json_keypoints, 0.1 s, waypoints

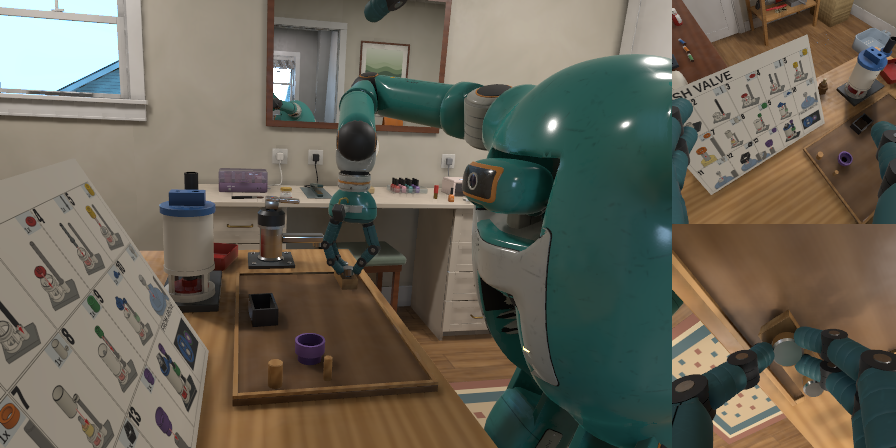R 300 -240 51, 0 0 -100, 87 -49 0, 14, tips 0 -15 145, 12 15 146, -12 15 146. L 425 231 425, 70 -45 -56, -57 -82 -4, 126, tips 0 75 145, 12 -74 147, -12 -74 147. Base. Camera 495 589 333, -19 -95 -23, -98 18 5
{"right": {"points": [300.4, -240.4, 170.6, 285.8, -232.1, 50.6, 315.1, -248.7, 50.6], "thumb": [0.0, -15.4, 144.6], "index": [11.5, 15.4, 146.3], "middle": [-11.5, 15.4, 146.1]}, "left": {"points": [341.3, 285.1, 492.2, 383.4, 170.9, 422.0, 466.3, 291.0, 428.3], "thumb": [0.0, 75.1, 145.4], "index": [11.5, -74.1, 146.5], "middle": [-11.5, -74.1, 146.5]}, "base": [0.0, 0.0, 0.000]}

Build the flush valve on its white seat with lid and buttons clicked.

{"right": {"points": [302.6, -230.7, 227.9, 293.6, -225.6, 107.9, 310.9, -235.6, 107.9], "thumb": [0.0, 2.1, 137.2], "index": [11.5, 0.9, 140.8], "middle": [-11.5, 2.5, 140.6]}, "left": {"points": [340.2, 285.5, 491.8, 382.7, 171.2, 421.9, 465.3, 291.5, 428.2]}, "base": [-0.4, 0.2, 0.000]}
